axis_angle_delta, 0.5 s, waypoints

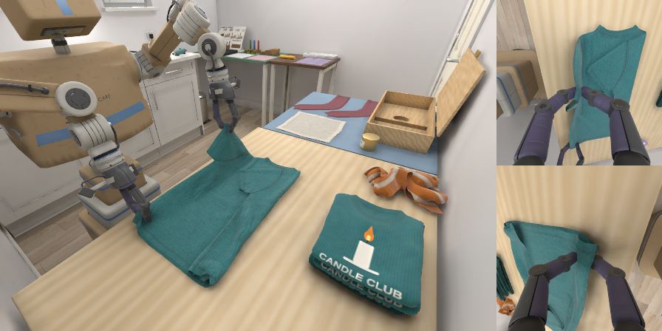R 495 -136 33, 45 0 -90, -90 0 -45, 0, tips 0 -9 144, 0 7 144. L 511 193 149, 15 0 -99, 99 0 15, 0, tips 0 9 144, 0 -6 145. Base. Camera 944 -315 468, -47 67 -57, 82 57 -1

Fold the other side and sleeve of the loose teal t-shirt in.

right position: 1.7 -0.7 2.0; rotation: -0.01 1.00 0.00 10.3; gripper: 0.1; thumb: 0.0 2.3 -1.3; index: 0.0 -3.3 -2.2
left position: 0.7 0.0 0.0; thumb: 0.0 -2.3 -1.4; index: 0.0 3.4 -2.3
base: -0.1 0.0 0.1
